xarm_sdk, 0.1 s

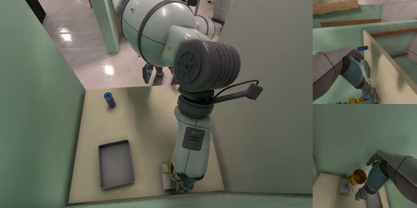R 983 174 292, 0 0 -100, 100 0 0, 76, tips 22 -7 153, 22 123 155, 8 55 93. L 601 35 95, 83 28 -49, -31 95 1, 119, tips 21 14 152, 30 -130 154, 6 -130 154. Base. Camera 1065 111 723, -46 -10 -88, -24 97 2
right.set_servo_cartesian([982.7, 173.5, 292.4, 179.9, -0.2, 89.9])
right.set_gripper_position(543)
right.move_thumb(21.6, -7.4, 153.0)
right.move_index(21.8, 123.5, 154.7)
right.move_middle(8.4, 54.5, 93.0)
left.set_servo_cartesian([601.4, 34.8, 95.4, 179.2, 60.9, -162.5])
left.set_gripper_position(850)
left.move_thumb(21.4, 13.6, 151.9)
left.move_index(29.9, -129.7, 153.6)
left.move_middle(5.8, -130.2, 154.5)
base.move(0.0, 0.0, 0.0)

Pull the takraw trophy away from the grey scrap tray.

right.set_servo_cartesian([985.3, 173.4, 288.8, 179.9, -0.2, 90.1])
right.set_gripper_position(507)
right.move_thumb(21.6, -2.9, 153.0)
right.move_index(21.8, 120.0, 154.7)
right.move_middle(8.4, 54.5, 92.9)
left.set_servo_cartesian([601.4, 34.2, 95.5, 179.2, 61.1, -162.4])
left.move_thumb(21.3, 13.5, 151.9)
left.move_index(29.9, -129.5, 153.6)
left.move_middle(5.8, -130.0, 154.5)
base.move(0.2, 0.0, 0.0)
